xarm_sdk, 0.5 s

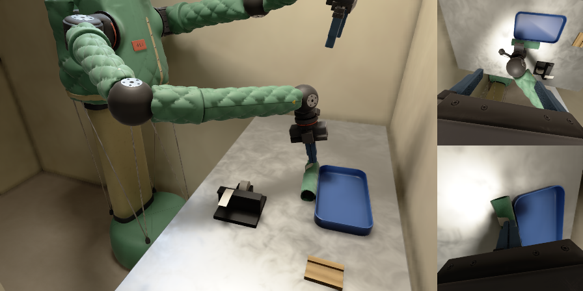R 935 -157 74, 24 3 -97, 96 11 24, 1. L 948 -143 453, -18 8 -98, -1 -100 -8, 110. Base. Camera 1059 -1034 579, -42 78 -47, 89 46 -4
right.set_servo_cartesian([934.7, -157.1, 74.3, 166.2, 0.0, 96.6])
right.set_gripper_position(6)
left.set_servo_cartesian([947.7, -143.4, 453.2, -175.4, 10.4, 0.4])
left.set_gripper_position(850)
base.move(0.0, 0.0, 0.0)

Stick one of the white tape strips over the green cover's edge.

right.set_servo_cartesian([950.6, -156.1, 54.7, 182.4, 0.2, 96.6])
right.set_gripper_position(0)
left.set_servo_cartesian([948.0, -143.4, 453.1, -175.4, 10.4, 0.4])
base.move(0.1, 0.0, 0.0)
